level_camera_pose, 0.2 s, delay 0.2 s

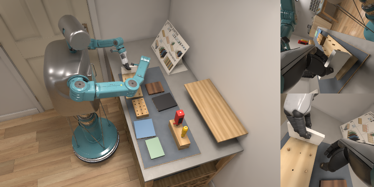R 10 1128 1127, -15 98 -11, 19 14 97, 30, tips 15 25 125, 21 69 125, 4 69 126. L -95 1120 1188, 37 92 7, -18 0 98, 15, tips 14 -31 125, 20 -61 126, 4 -61 125. Base. Camera 1219, 0 78 63, 100 0 0
R502782532485598489519514597030t500500500i500500500m500500500 L476780547537592507482500598015t500500500i500500500m500500500 B500500500

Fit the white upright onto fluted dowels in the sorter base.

R488771543498600499509502600030 L476773547537592507482500598030t501508500i500491499m500492500
